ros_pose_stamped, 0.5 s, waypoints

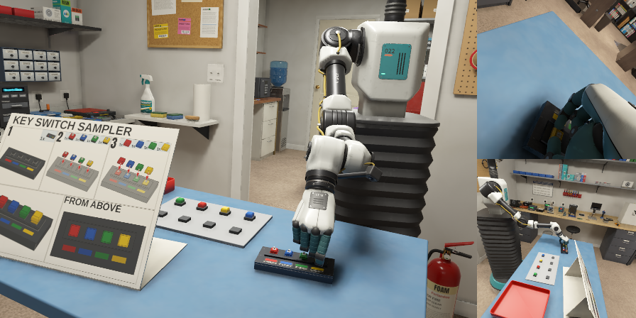R 656 -239 872, 0 0 -100, 99 -15 0, 4, tips 18 32 107, 18 58 108, 6 45 63, -10 42 56, -22 41 51. Base. Camera 1339 -319 1234, -96 -13 -23, -14 99 4
pose: {position: {x: 0.6556, y: -0.2392, z: 0.8722}, orientation: {x: -0.760, y: -0.650, z: -0.002, w: 0.001}}
gripper: {position: 0.0041}
thumb: {thumb_x: 0.0176, thumb_y: 0.0323, thumb_z: 0.1070}
index: {index_x: 0.0182, index_y: 0.0583, index_z: 0.1085}
middle: {middle_x: 0.0063, middle_y: 0.0445, middle_z: 0.0629}
ring: {ring_x: -0.0099, ring_y: 0.0424, ring_z: 0.0562}
little: {little_x: -0.0216, little_y: 0.0415, little_z: 0.0513}
base: {forward: 0.0000, left: 0.0000, turn_left: 0.000}

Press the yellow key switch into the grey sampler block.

pose: {position: {x: 0.6546, y: -0.2397, z: 0.8642}, orientation: {x: -0.760, y: -0.650, z: -0.002, w: 0.001}}
gripper: {position: 0.0000}
thumb: {thumb_x: 0.0186, thumb_y: 0.0457, thumb_z: 0.0986}
index: {index_x: 0.0213, index_y: 0.0430, index_z: 0.0981}
middle: {middle_x: 0.0063, middle_y: 0.0440, middle_z: 0.0635}
ring: {ring_x: -0.0104, ring_y: 0.0419, ring_z: 0.0566}
little: {little_x: -0.0210, little_y: 0.0410, little_z: 0.0516}
